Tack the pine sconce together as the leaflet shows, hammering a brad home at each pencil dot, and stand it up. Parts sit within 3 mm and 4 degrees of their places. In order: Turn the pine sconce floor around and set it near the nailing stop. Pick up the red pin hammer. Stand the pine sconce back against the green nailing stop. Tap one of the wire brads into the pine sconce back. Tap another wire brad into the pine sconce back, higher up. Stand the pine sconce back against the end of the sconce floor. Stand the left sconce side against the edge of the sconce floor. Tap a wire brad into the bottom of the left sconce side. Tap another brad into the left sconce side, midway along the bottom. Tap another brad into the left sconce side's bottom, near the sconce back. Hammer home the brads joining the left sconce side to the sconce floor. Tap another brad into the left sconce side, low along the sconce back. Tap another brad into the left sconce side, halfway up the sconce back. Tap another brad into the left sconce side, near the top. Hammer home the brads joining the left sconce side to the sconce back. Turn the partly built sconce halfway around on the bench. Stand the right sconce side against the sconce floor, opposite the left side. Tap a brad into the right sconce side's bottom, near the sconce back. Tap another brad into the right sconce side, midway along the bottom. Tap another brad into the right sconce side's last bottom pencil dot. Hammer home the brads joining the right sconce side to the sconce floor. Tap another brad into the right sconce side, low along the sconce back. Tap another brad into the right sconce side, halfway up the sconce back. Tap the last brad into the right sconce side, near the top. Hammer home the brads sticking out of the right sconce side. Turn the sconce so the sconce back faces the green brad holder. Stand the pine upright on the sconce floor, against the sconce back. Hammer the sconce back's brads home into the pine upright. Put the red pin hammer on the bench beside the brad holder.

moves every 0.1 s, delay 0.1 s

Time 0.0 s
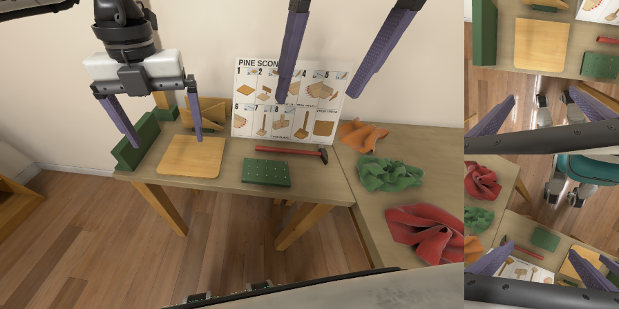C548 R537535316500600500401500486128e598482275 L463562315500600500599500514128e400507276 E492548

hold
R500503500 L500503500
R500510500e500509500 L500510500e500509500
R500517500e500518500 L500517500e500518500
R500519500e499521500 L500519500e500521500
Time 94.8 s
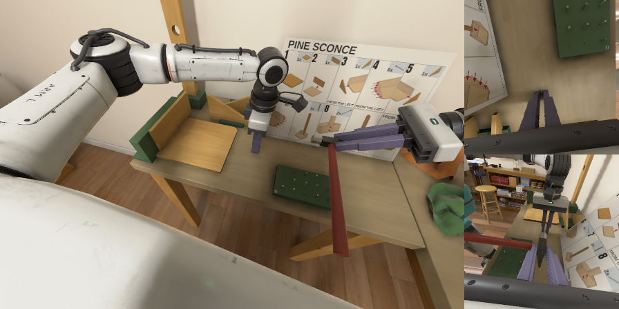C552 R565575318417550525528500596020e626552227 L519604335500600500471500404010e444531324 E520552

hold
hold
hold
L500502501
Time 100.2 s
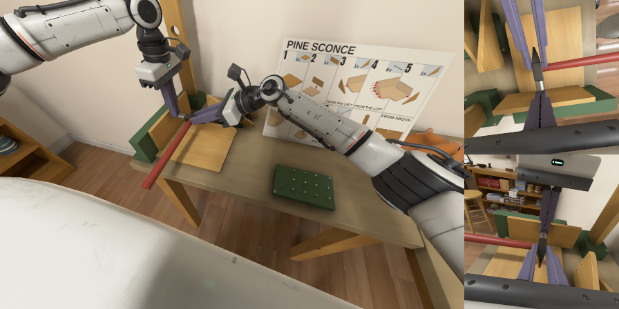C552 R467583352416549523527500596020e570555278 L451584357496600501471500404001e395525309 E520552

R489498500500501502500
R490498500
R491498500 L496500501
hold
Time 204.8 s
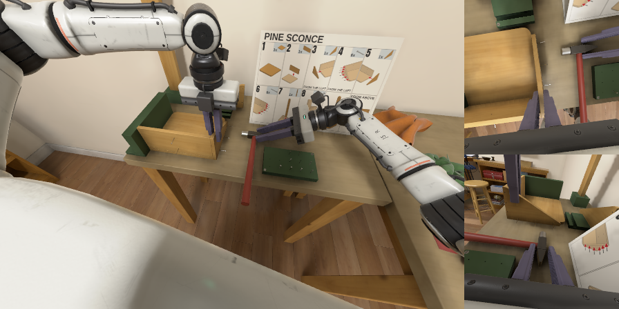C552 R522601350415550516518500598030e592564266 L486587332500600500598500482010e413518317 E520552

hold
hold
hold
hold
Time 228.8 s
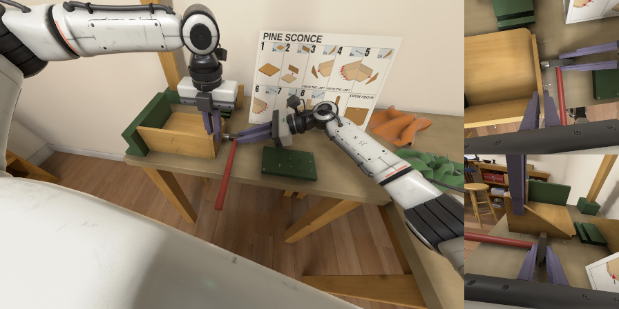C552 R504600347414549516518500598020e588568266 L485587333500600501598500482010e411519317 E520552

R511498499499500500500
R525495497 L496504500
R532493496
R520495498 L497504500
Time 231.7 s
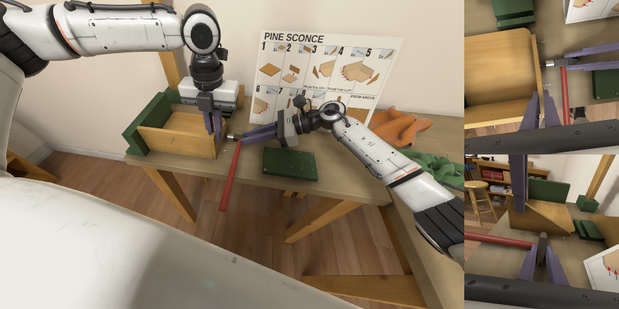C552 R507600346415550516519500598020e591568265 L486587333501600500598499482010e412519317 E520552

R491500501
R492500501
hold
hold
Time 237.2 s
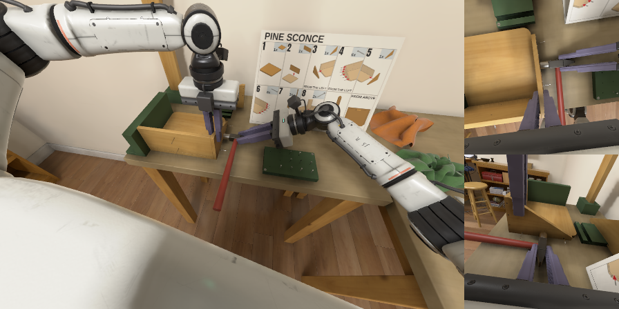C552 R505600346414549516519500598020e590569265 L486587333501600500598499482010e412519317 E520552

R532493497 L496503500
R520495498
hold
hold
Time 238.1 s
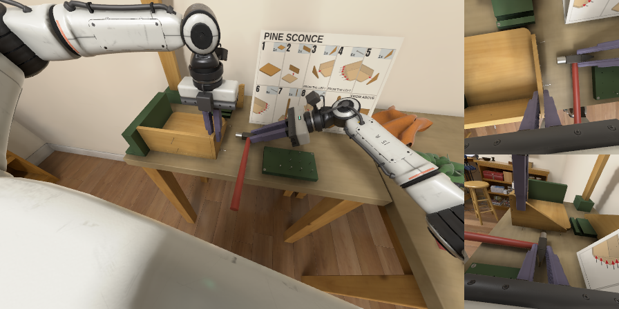C552 R517597346415550516518500598020e594566263 L486587333500600500598500482010e412519317 E520552

R529498529
R524510524
R514521515
R507518508
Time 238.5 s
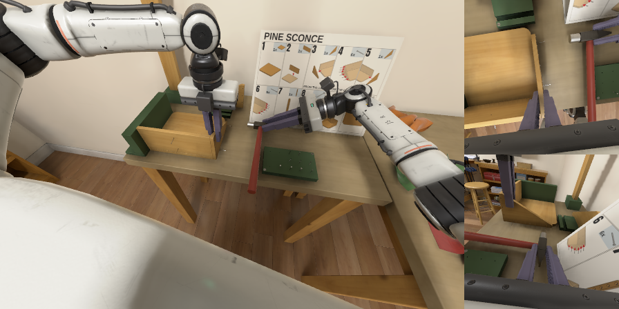C552 R527596357414550515517500598020e586559271 L486587333500600500598500482010e412519317 E520552

R499507503
R458502505
R412501508
R447500504
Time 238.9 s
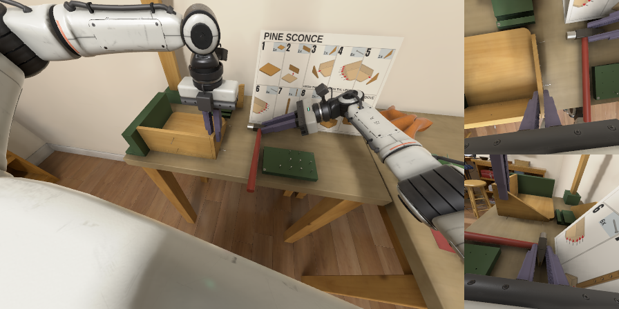C552 R522600360415550516518501598020e580559274 L486587333500600500598500482010e411519317 E520552

R523500496
R548501495
R552500495
R530500497
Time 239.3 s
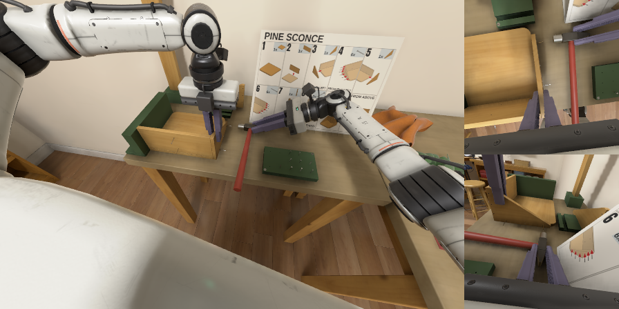C552 R521600359415550516519501598020e580559274 L486587333500600500598500482010e412519317 E520552

R510500500
hold
hold
R445500506500499500500
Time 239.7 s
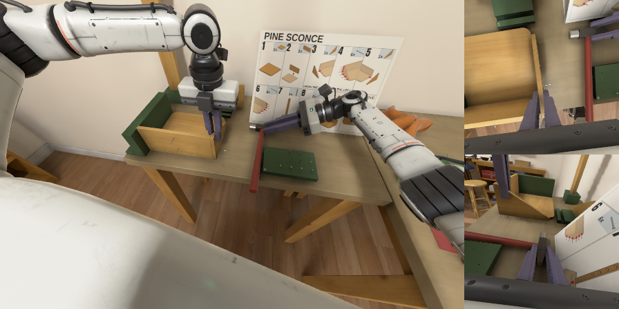C552 R529600359415550516519501598020e582558274 L486587333500600500598500482010e412519317 E520552

R405500510500497500500
R454500503
R528500497
R552501496
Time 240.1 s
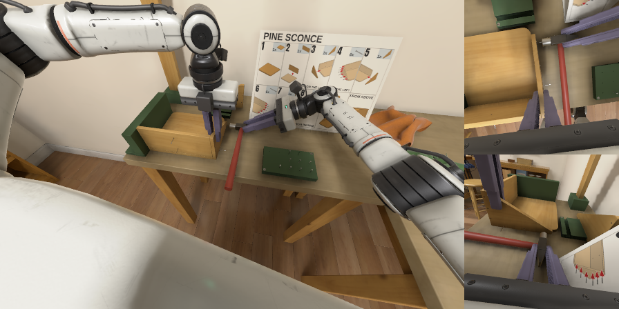C552 R510600361415551513516500599020e572557277 L486587333500600500598500482010e412519317 E520552

R552500495
R528500497
R509500499
hold
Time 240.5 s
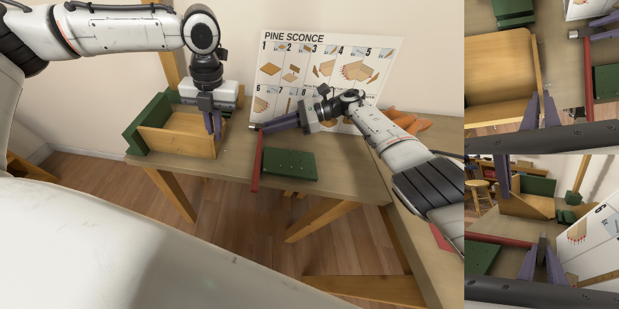C552 R529600359414550514516500599020e578556276 L486587333500600500598500482010e412519317 E520552

hold
R447501505
R404501509500501500500
R448500503
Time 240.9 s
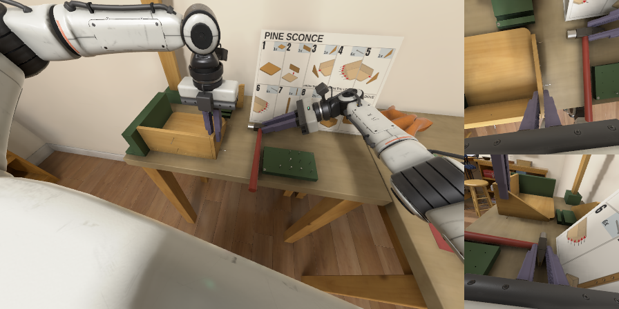C552 R521600360414550514516501599020e576557276 L486587333500600500598500482010e411519317 E520552

R526500496
R551501496
R556500495
R532500497
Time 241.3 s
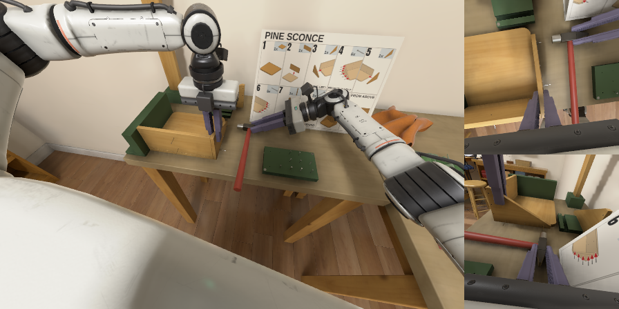C552 R521600360415550515517501598020e578558275 L486587333500600500598500482010e412519317 E520552

R510500499500500500500
R500500500
hold
R494500501
R449500505
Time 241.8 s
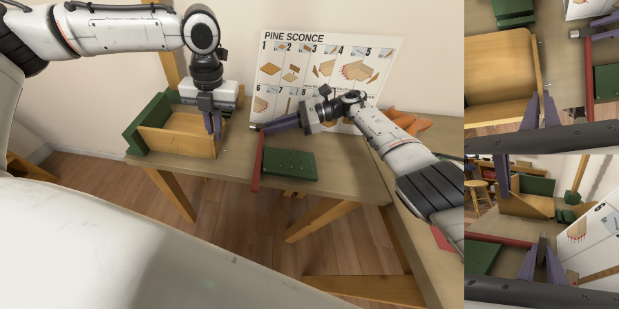C552 R529600359414550515517501598020e580557275 L486587333500600500598500482010e412519317 E520552

R405500510
R448500505
R525500497
R551501495
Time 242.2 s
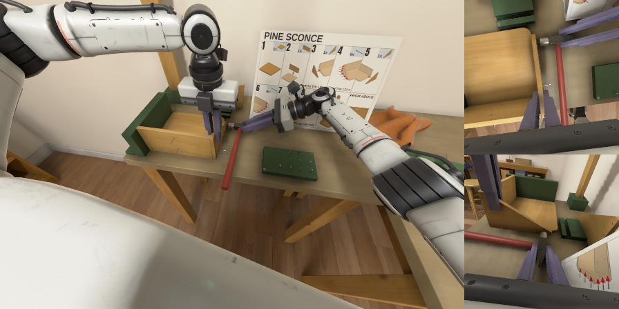C552 R509600361415551514517501599020e573558277 L486588333500600500598500482010e412519317 E520552

R557500495
R534500497
R511500499
hold
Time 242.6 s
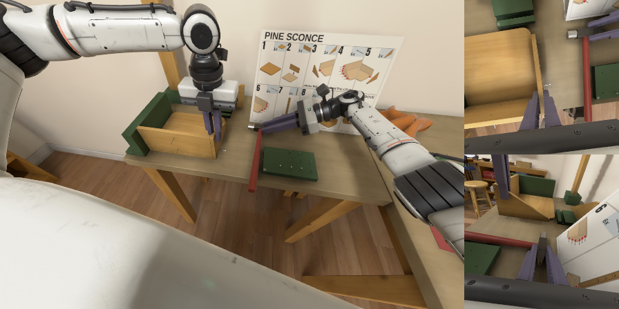C552 R528600359414549515517501598020e580557275 L486587333500600500598500482010e412519317 E520552

hold
R445500506
R403500510500499500500
R451500504
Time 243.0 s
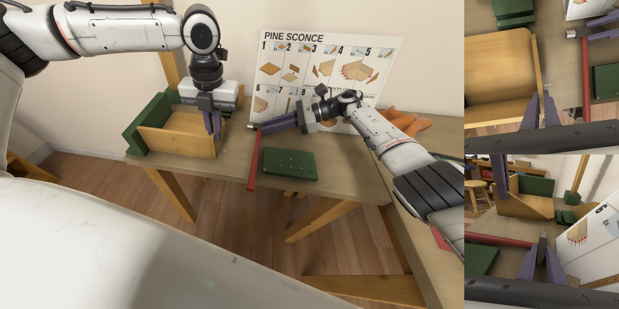C552 R520600360414549515517501599020e576558276 L486587333500600500598500482010e411519317 E520552

R500500500499500500500 L500500500500500500500
hold
hold
hold
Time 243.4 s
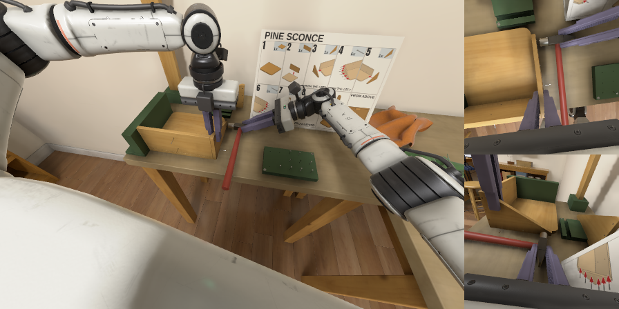C552 R509600361415550514516501599020e572558277 L486587333500600500598500482010e412519317 E520552

hold
R505500499 L499501501
R537500497500500501500 L498502501
R567500495 L497503501500501500500
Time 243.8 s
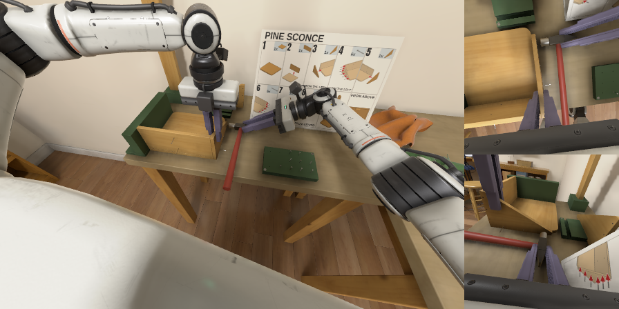C552 R511600360414550513516501599020e572558277 L486587333500600500598500482010e412519317 E520552

R551500495
R516500498
R500500500500500499500
hold
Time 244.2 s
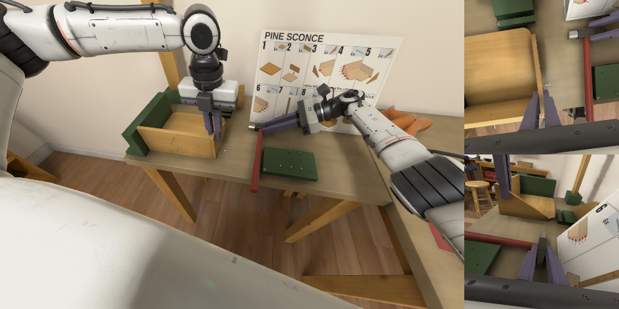C552 R528600359414550514516501599020e578556276 L486587333501600500598499482010e412519317 E520552

R500500501
hold
hold
R445500506
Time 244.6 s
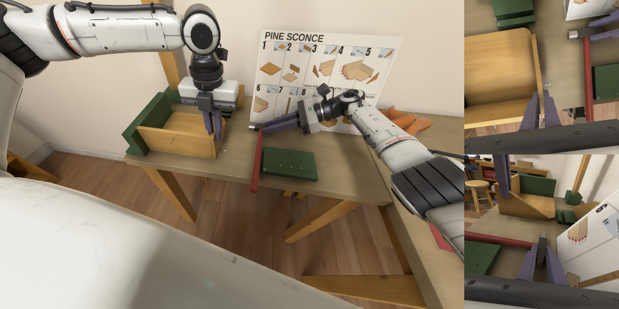C552 R528600359414550514516501599020e578556276 L486587333501600500598499482010e412519317 E520552

R404500510500501500500
R452500504
R500500500499500500500 L500500500500500500500
hold
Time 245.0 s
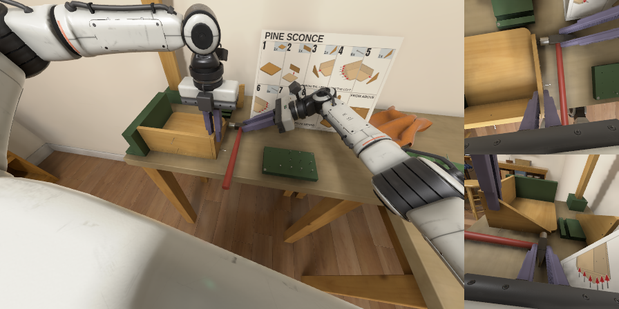C552 R509600361415550514517501599020e572558277 L486587333500600500598500482010e412519317 E520552

hold
hold
hold
R505500499 L499501501
R537500496500500501500 L498502501
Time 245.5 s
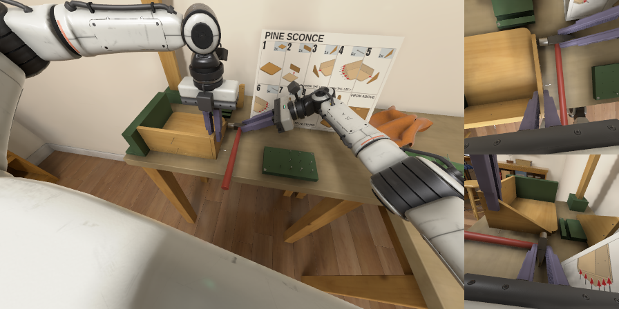C552 R509600361415551514517501599020e572558277 L486587333500600500598500482010e412519317 E520552

R566500494 L497503500500501500500
R551500495
R516500498500500500500
hold
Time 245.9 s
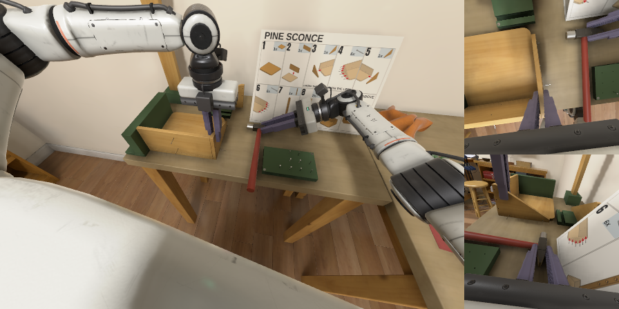C552 R528600359414549514517501599020e578556276 L486587333501600500598500482010e411519317 E520552

hold
R445500506
R404500510
R453500504500499500500
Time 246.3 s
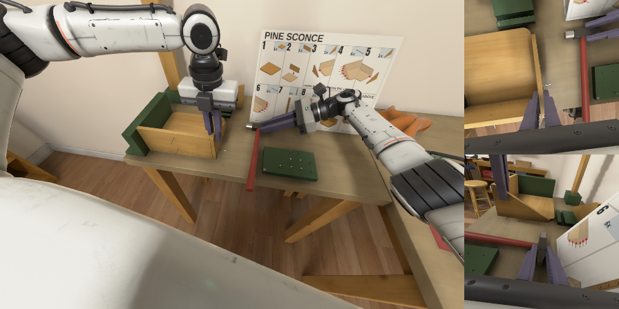C552 R519600360414550514517501599020e575557276 L486587333500600500598500482010e411519317 E520552

R500500500499500500500 L500500500500500500500
hold
hold
hold
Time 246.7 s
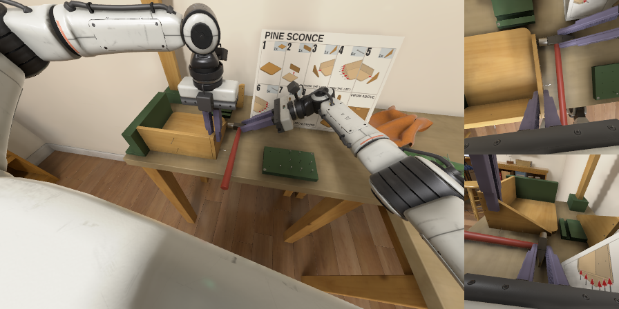C552 R508600361415551514517501599020e571558277 L486587333501600500598499482010e412519317 E520552

hold
R505500499
R536500497500500501500 L498502501
R566500494 L497503501500501500500
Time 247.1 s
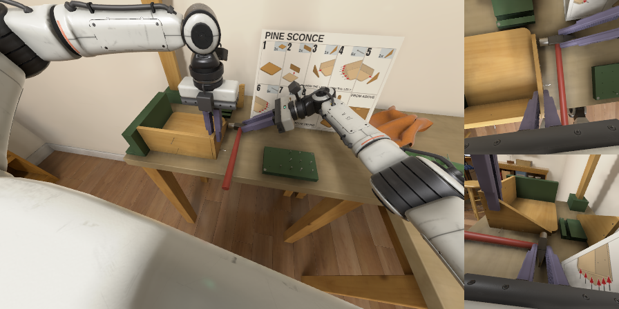C552 R511600361415550514516501599020e572558277 L486587333501600500598499482010e412519317 E520552

R551500495
R517500498
R499500500500499499500
hold
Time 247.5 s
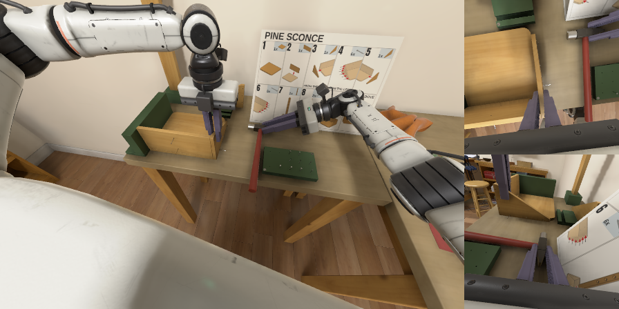C552 R528600359414550514517501599020e578556276 L486587333501600500598499482010e412519317 E520552

R500500501
hold
hold
R445500506
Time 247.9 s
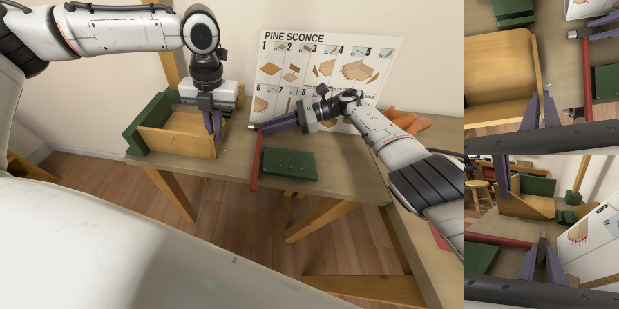C552 R528600359414550513516501599020e577555277 L486587333501600500598499482010e412519317 E520552

R405500509
R453500503
R500500500499500500500 L500500500500500500500
hold
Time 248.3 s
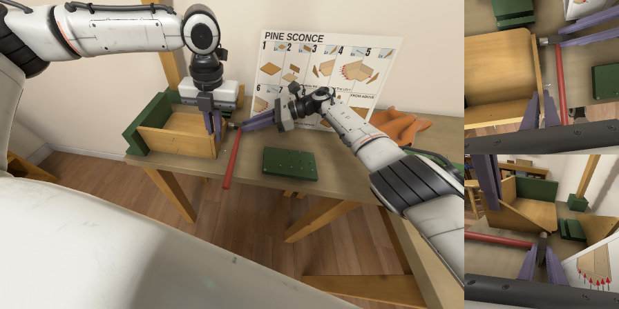C552 R509600361415550514516501599020e570557278 L486587333501600500598499482010e412519317 E520552

hold
hold
hold
R505500499 L499501501
R537500496500500501500 L498502500
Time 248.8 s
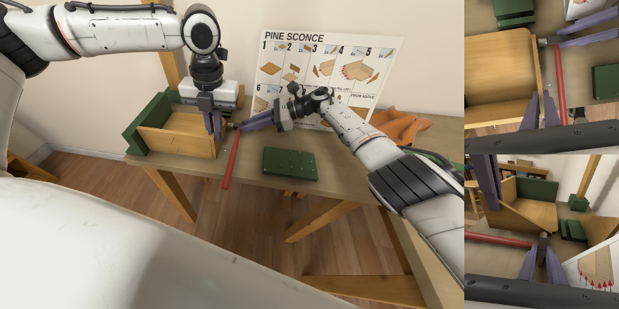C552 R508600361415551513516501599020e570557278 L486587333501600500598499482010e412519317 E520552

R566500494501501501500 L497503500500501500500
R551500495
R517500498
R500500501 L497503500
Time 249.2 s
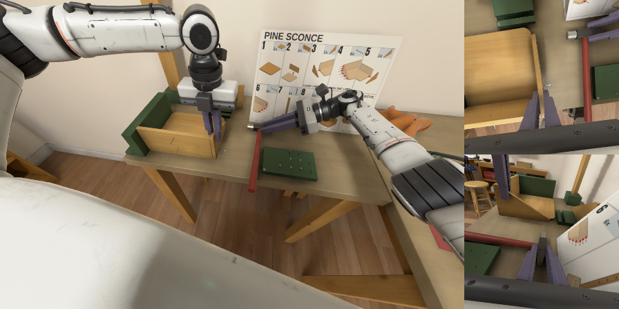C552 R527600359414549514517501599020e578557276 L486587333501600500598499482010e411520317 E520552

hold
hold
R445500506
R404500509
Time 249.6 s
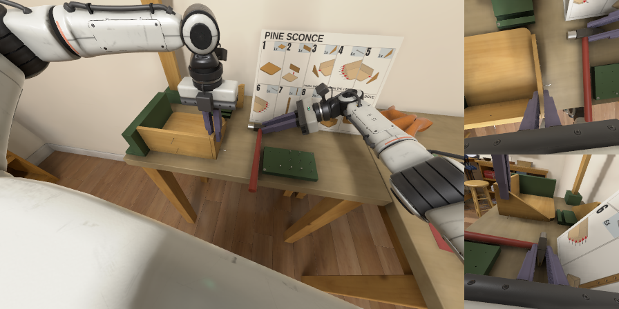C552 R526600360415550514517501599020e578556276 L486587333501600500598499482010e411519317 E520552

R452500504
R500500500499500500500 L500500500500500500500
hold
hold
